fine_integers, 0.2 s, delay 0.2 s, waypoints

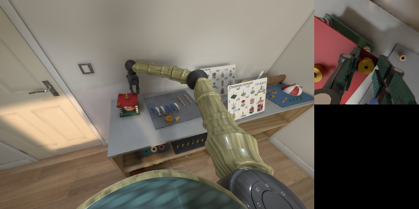R 912 -115 949, -1 1 -100, 14 -99 -1, 34. Base. Head -21 42. Camera 128 -30 1493, 69 -26 -68, -35 -94 0
91209,-11465,94858,-31227,-2244,100,3445,0,0,0,-3587,7409

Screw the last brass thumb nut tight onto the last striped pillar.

91234,-11490,94881,-30028,-8598,85,3371,0,1,0,-3586,7409
